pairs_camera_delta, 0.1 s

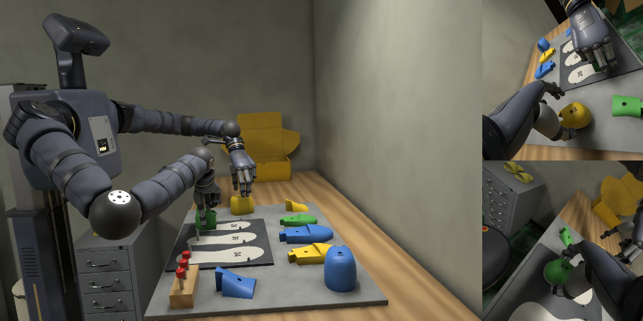R -111 175 1071, 7 98 17, -2 -17 98, 54, tips 15 12 124, 24 82 125, 6 82 126, -10 41 63, -22 39 59. L -2 100 1204, 6 98 17, -36 -14 92, 73, tips 15 -3 124, 24 -91 125, 7 -91 125, -10 -40 66, -21 -39 60. Camera 402, -6 -98 -17

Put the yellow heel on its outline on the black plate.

R: position x=-1 y=-2 z=-1 thumb thumb_x=+0 thumb_y=+0 thumb_z=+0 index index_x=+0 index_y=-1 index_z=+0 middle middle_x=+1 middle_y=+0 middle_z=+0 ring ring_x=+0 ring_y=+0 ring_z=+2 little little_x=+0 little_y=+0 little_z=+0 | L: position x=-1 y=+1 z=+0 grip=+1 thumb thumb_x=+0 thumb_y=+0 thumb_z=+0 index index_x=+0 index_y=+0 index_z=+0 middle middle_x=+0 middle_y=+0 middle_z=+0 ring ring_x=+0 ring_y=+0 ring_z=-1 little little_x=+0 little_y=+0 little_z=+0
